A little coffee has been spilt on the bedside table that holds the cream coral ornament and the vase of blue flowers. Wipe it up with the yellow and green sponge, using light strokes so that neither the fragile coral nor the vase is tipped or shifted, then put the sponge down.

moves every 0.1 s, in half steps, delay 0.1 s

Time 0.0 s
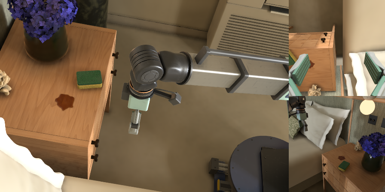C554 R525720394500600500487500401096e549671400

hold
R499504504
R494510513500498500500
R487522533500496500500
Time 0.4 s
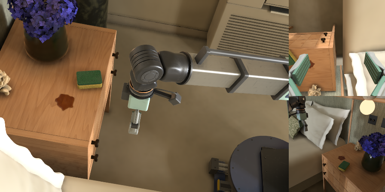C554 R525721395500600500487500401096e549671400

R478536552500494500500
R470552574500492500500
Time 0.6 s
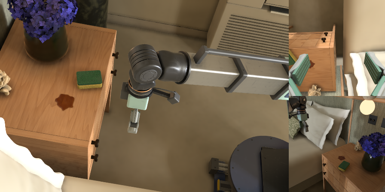C554 R524723398500600500488500401096e547674404

R462564589500490500500
R458570598500488500500
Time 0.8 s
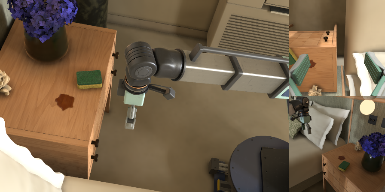C554 R522726403500600500490500400096e546676407

R456570603500488500500
R456572603500488500500
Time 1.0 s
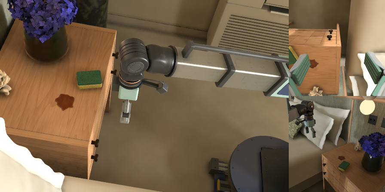C554 R518733412500600500494500400096e542682415

R456572603500488502500
R458570602502488502500
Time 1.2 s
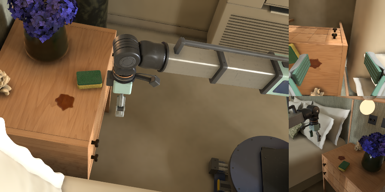C554 R514739421500600499498499400096e538687423

R459570604502488500500
R457568605500488500500
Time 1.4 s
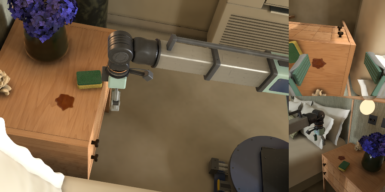C554 R510747433500600500502500400096e533696435

R455568605500490500500
R455566605500490502500
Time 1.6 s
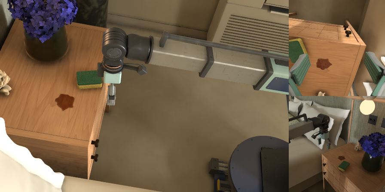C554 R507752440501600500505500400096e531699440

R457566605502490502500
R457566605502490500500
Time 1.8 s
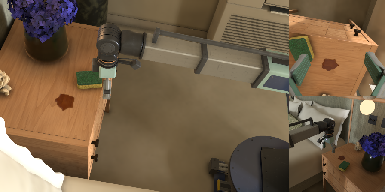C554 R502758449500600499508499400096e527704448

R457564605500490500500
R458560600500492500500
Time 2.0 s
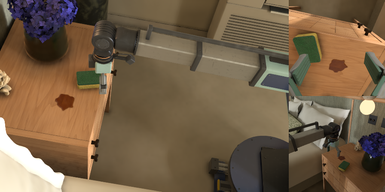C554 R497766461500600500513500401096e521712461

R463552591500494500500
R471542570502494502500
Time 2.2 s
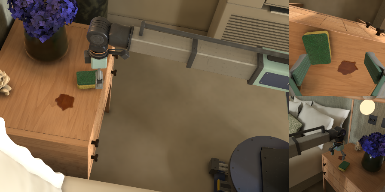C554 R494771471500600499515499401096e517716469

R480528548
R489514528
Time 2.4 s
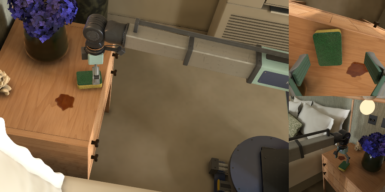C554 R491775477500600500517500401096e515719473

R494506513500500500500
hold
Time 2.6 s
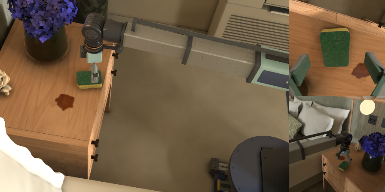C554 R490776479500600500517500402096e515719474

hold
R500502498
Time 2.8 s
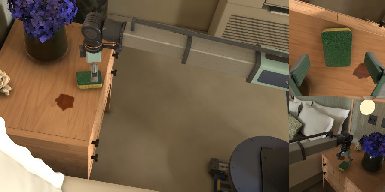C554 R490776479500600500517500402096e514720474

R495510497
R491522495
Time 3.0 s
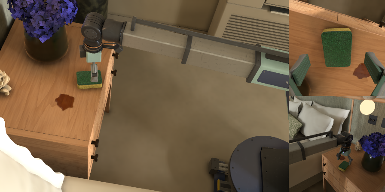C554 R490777479500600500517500401096e514720474

R487544496
R485558494
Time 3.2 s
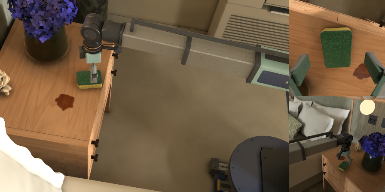C554 R489778479500600500517500401096e514721474

R487556496
R493542497
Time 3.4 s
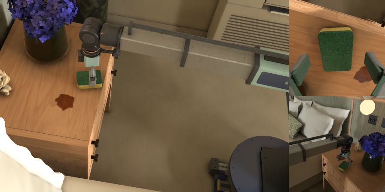C554 R488785478500600500517500401096e512728473

R498524500
hold
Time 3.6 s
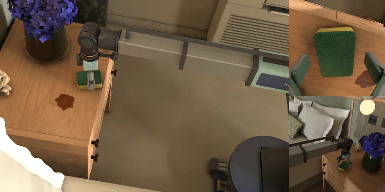C554 R487788478500600500517500401096e512729473

hold
R500500500500500500460
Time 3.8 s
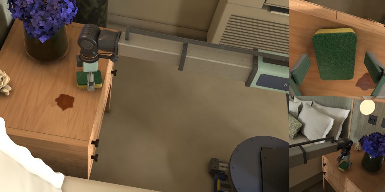C554 R487789478500600500517500401096e512731473

R500500500500500500460
R500500500500500500460
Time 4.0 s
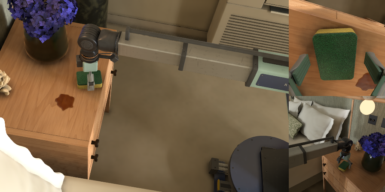C554 R487789478500600500517500401096e512731474

R500500500500500500460
R500500500500500500474
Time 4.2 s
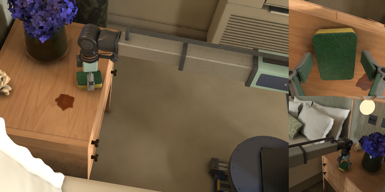C554 R487789478500600500517500401063e511730474

hold
hold
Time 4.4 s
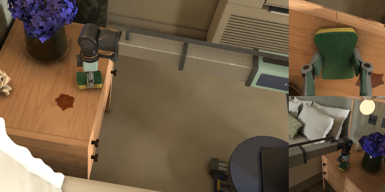C554 R487788478500600500517500401051e512730474

hold
R498496498500502500500
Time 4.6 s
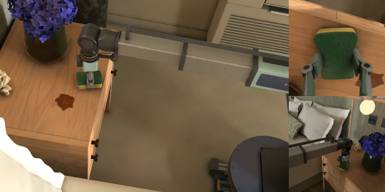C554 R487788478500600500517500401051e512730474

R495486495500508500500
R488468492500516500500
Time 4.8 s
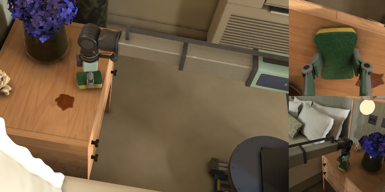C554 R487788478500600500517500401051e511729473

R480452487500522500500
R473452484500524500500
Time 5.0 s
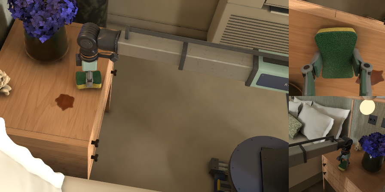C554 R486785477500600500511500401051e510726472

R468466479500524500500
R461482474500526500500
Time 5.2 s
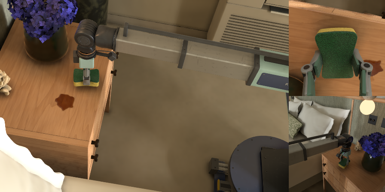C554 R483780476500600500503500400051e507723471

R457494471500526500500
R454510469500526500500
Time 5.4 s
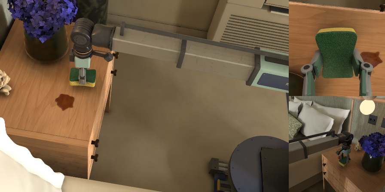C554 R480779473500600500495500400051e503722469

R459524472500526500500
R468528481500522500500
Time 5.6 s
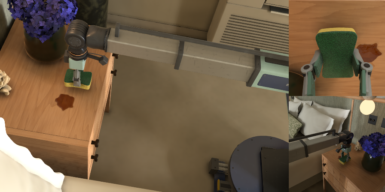C554 R476779471500600500489500401051e501722467

R480524487500514500500
hold
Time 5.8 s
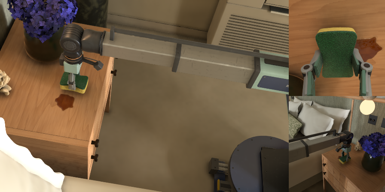C554 R473783469500600500480500402051e497726465

R495506497
hold
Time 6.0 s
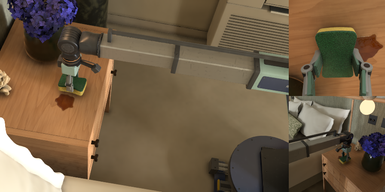C554 R472784468500600500479500402051e497726465

hold
hold
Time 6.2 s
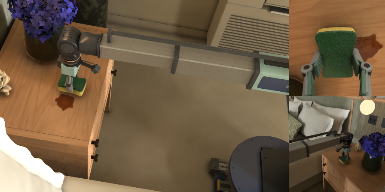C554 R472784468500600500479500402051e496726465

R497510496500502500500
R492518491
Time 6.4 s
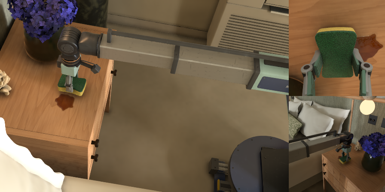C554 R472784468500600500479500402051e496726465

R488526480
R485526468
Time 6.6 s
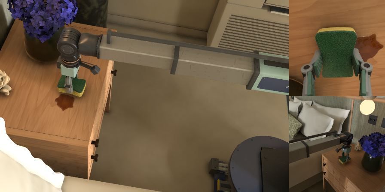C554 R471785468500600500478500402051e496728464

R484518454
R485510444
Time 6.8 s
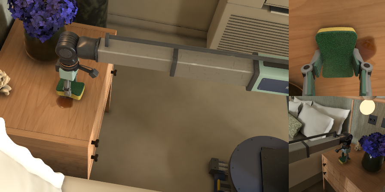C554 R470788464500600500478501402051e494730460

R485506438
R485504436
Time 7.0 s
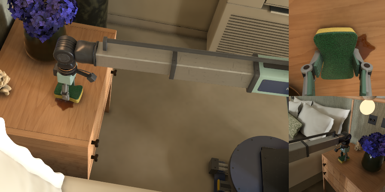C554 R469788461500600501478501402051e493730458

R485504436
R485502436
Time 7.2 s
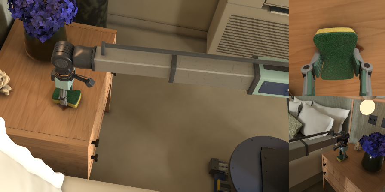C554 R467789454500600501478501402051e491731450

R487502435
R486502440
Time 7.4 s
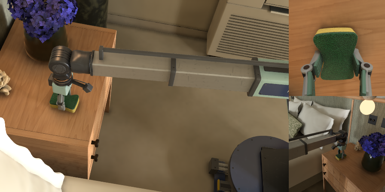C554 R466789450500600501478501402051e491731448

R486504452
R485504470
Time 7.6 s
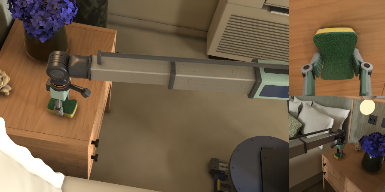C554 R465788444500600501478501402051e490730443

R492502501
R498502527
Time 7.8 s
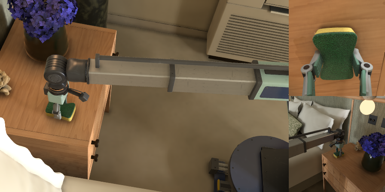C554 R464789441500600501478501402051e488731440

R506502550
R510504561
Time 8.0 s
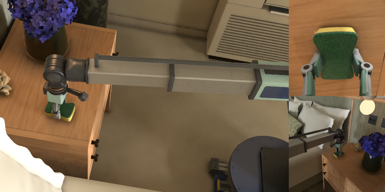C554 R463788443500600500478500402051e488730443

R513502567
R515502566
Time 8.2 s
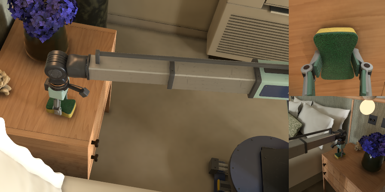C554 R464789447500600500478500402051e489730446

R515502566
R515502566
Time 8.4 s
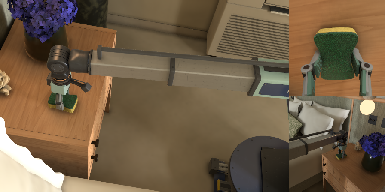C554 R465788453500600500478500402051e490730451

R517500566
R519494566
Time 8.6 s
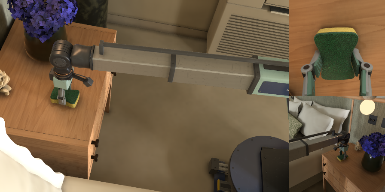C554 R467788460500600500478500402051e492730459

R526478559500500500500
R531464550
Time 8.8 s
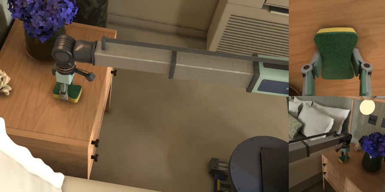C554 R469788465500600500478500402051e494729463

R530462535
R522470523
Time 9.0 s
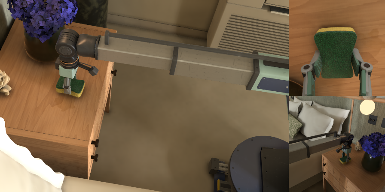C554 R471785469500600500478500402051e496727466

hold
hold
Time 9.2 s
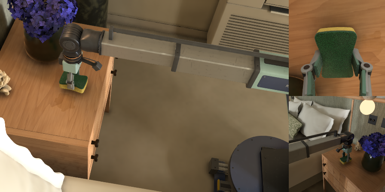C554 R473782471500600500478500402051e498724468

R500498502
hold
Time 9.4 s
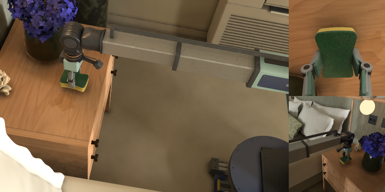C554 R474782472500600500478500402051e498724468

hold
R507494503500494500500
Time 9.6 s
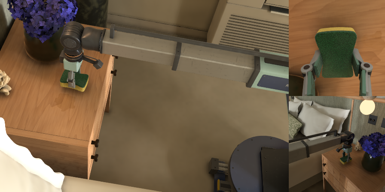C554 R474781472500600500478500402051e498724468

R517488507500488500500
R533486515500480500500
